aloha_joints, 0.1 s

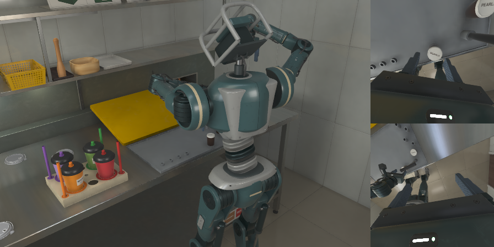R joints 131 62 -100 97 -67 113 -142, 401 -338 434, 0 0 -100, 0 -100 0, 110. L joints 91 -1 -108 93 86 -71 75, 373 -88 109, 7 -2 -100, -34 -94 0, 60. Torso joints 486. Base. Camera -981 783 902, 80 -43 -43, -48 -88 -2
[1.587, -0.025, -1.887, 1.618, 1.499, -1.239, 1.317, 0.55, 2.281, 1.078, -1.739, 1.693, -1.167, 1.981, -2.471, 1.00, 0.486, 0.000, 0.000, 0.000]

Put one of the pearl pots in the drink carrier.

[1.549, -0.045, -1.905, 1.584, 1.473, -1.215, 1.314, 0.52, 2.281, 1.078, -1.739, 1.693, -1.167, 1.981, -2.471, 1.00, 0.486, 0.000, 0.000, 0.000]
